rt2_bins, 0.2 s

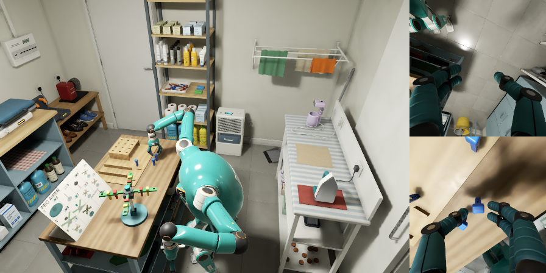R 251 -536 900, -1 0 -100, -96 -28 1, 34, tips 0 -26 145, 12 26 147, -12 25 147. L 295 465 1042, 1 1 -100, 16 99 1, 59, tips 0 39 145, 12 -37 146, -12 -37 146. Base. Camera 322 1119 2201, -23 -78 -58, -96 29 -2

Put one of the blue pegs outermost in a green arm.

0 128 128 121 128 128 128 185 128 128 128 128 128 128 128 128 128 128 128 128 128 128 128 134 128 128 128 128 128 128 128 128 128 128 128 128
